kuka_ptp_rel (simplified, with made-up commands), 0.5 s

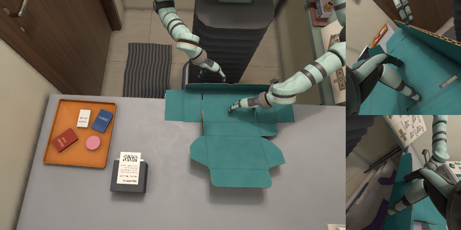R joints -4 13 -20 122 64 -89 -28, 318 -81 910, 24 6 -97, 23 96 12, 81, tips 13 -11 103, 18 90 104, 4 89 106. L joints 53 37 -75 80 104 -46 -35, 433 57 864, 1 0 -100, -8 100 0, 81, tips 13 11 103, 18 -89 104, 3 -91 105. Torso joints 369. Base. Camera 797 -204 1779, -33 -3 -94, -6 100 -1

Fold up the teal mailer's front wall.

R: PTP_REL {A1 9.35, A2 -0.27, A3 -3.33, A4 -9.30, A5 -3.26, A6 -3.79, A7 20.35}
R: SET_middle({middle_x -0.5, middle_y 1.1, middle_z -0.3})
L: PTP_REL {A1 -0.02, A2 -0.04, A3 0.05, A4 -0.14, A5 0.12, A6 -0.04, A7 -0.15}
L: GRIP(73.1)
L: SET_middle({middle_x -0.7, middle_y 0.7, middle_z -1.0})
